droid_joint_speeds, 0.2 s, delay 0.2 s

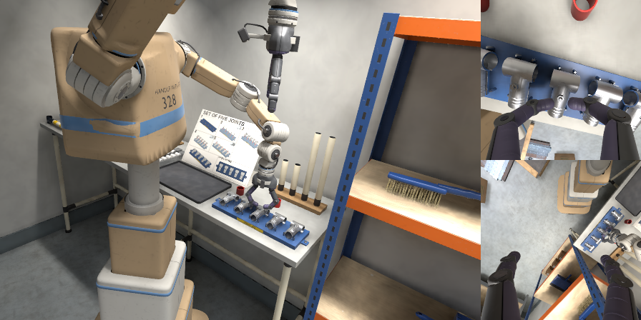R joints 149 12 -121 87 -84 57 61, 364 -189 541, 0 0 -100, 0 100 0, 126, tips 0 -74 146, 0 74 147. L joints 68 6 -102 58 -67 -11 -53, 404 139 58, -1 0 -100, 97 -26 -1, 19, tips 0 18 130, 0 -17 131. Torso joints 699. Base. Camera 324 -867 670, -2 92 -39, 99 6 10

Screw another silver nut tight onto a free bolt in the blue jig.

[0.00, 0.00, 0.00, 0.00, 0.00, 0.00, 0.00, 0.00, 0.000, 0.000, 0.000, 0.000, 0.000, 0.000, 0.15, 0.12, 0.12, 0.33, -0.22, -0.02, 0.20, 0.85, 0.000, 0.000, 0.000, 0.000, 0.000, 0.000, 0.000, 0.000, 0.000, 0.00]
